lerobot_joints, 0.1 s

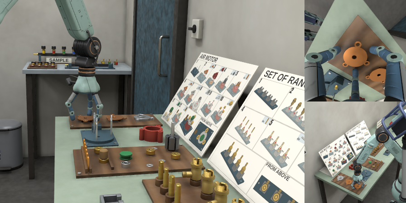R joints -33 27 118 -8 29 28, 341 234 18, -1 0 -100, 98 19 -1, 80, tips 0 -48 146, 41 24 147, -41 24 147. Torso joints 277. Base. Camera 225 -1052 364, 27 94 -22, 96 -26 4
{"j1.pos": -32.7, "j2.pos": 26.9, "j3.pos": 118.0, "j4.pos": -8.0, "j5.pos": 29.2, "j6.pos": 28.4, "grip.pos": 56, "thumb_x.pos": 0.0, "thumb_y.pos": -48.2, "thumb_z.pos": 146.5, "index_x.pos": 41.2, "index_y.pos": 24.1, "index_z.pos": 146.5, "middle_x.pos": -41.2, "middle_y.pos": 24.1, "middle_z.pos": 146.5, "t1.pos": 276.6, "forward.pos": 0.0, "left.pos": 0.0, "turn_left.pos": 0.0}

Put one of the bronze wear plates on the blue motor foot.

{"j1.pos": -32.7, "j2.pos": 27.5, "j3.pos": 118.0, "j4.pos": -8.2, "j5.pos": 28.5, "j6.pos": 28.6, "grip.pos": 56, "thumb_x.pos": 0.0, "thumb_y.pos": -48.1, "thumb_z.pos": 146.5, "index_x.pos": 41.5, "index_y.pos": 24.3, "index_z.pos": 146.5, "middle_x.pos": -41.5, "middle_y.pos": 24.3, "middle_z.pos": 146.5, "t1.pos": 276.6, "forward.pos": -0.1, "left.pos": 0.1, "turn_left.pos": 0.0}
